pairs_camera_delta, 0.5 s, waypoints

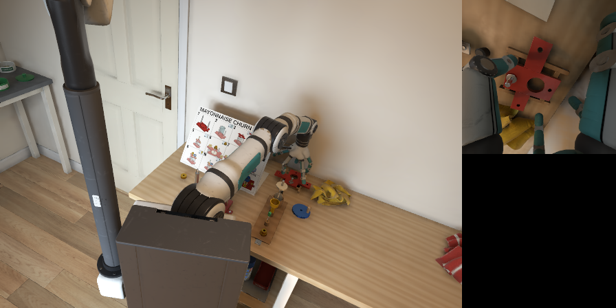R 312 71 1456, -12 79 60, 85 -23 48, 115, tips 0 -66 146, 113 -37 129, 38 53 147, -38 53 147, -110 -36 131. Base. Camera 1815, 12 -79 -60

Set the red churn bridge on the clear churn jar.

position x=+1 y=+22 z=+15 rotation rx=+0.5 ry=-1.5 rz=-0.8 grip=+1 thumb thumb_x=+0 thumb_y=+1 thumb_z=+0 index index_x=-1 index_y=+0 index_z=+0 middle middle_x=+0 middle_y=+0 middle_z=+0 ring ring_x=+0 ring_y=+0 ring_z=+0 little little_x=-4 little_y=-1 little_z=-4
